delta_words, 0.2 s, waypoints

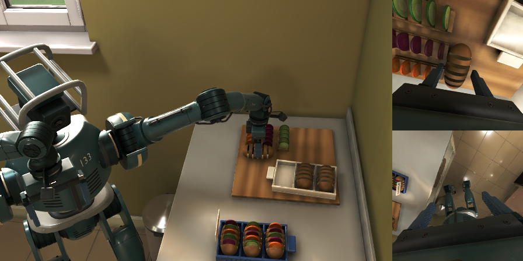R -364 759 701, 0 100 0, -86 0 -50, 110. L 158 1083 1264, 0 100 2, -15 2 -99, 66. Base. Camera 1136, -4 62 79, 100 7 0

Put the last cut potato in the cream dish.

R right 0 L down 10 near 1 tipaway 0 B500500500
